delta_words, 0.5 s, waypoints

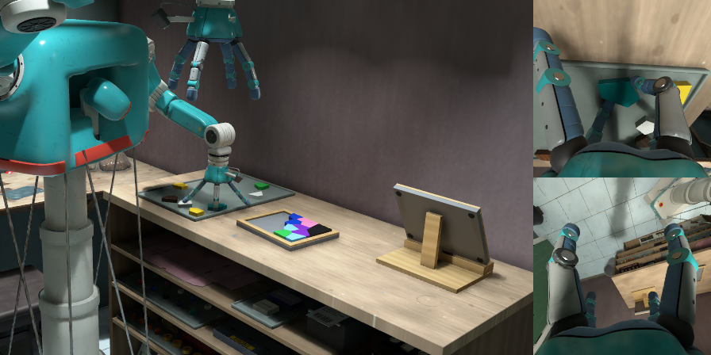R -78 172 1080, 0 100 0, 36 0 93, 126, tips 0 -73 123, 72 0 123, 0 72 123, -72 0 123. L -120 656 1916, -3 100 0, 5 0 -100, 36, tips 0 24 124, 95 0 110, 0 -25 124, -92 0 112. Base. Camera 676, 1 28 96, 100 -5 0

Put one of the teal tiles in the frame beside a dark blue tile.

R right 0 L right 1 up 16 tipaway 0 close 17t500494498i497500502m500507497r501500500 B500500500
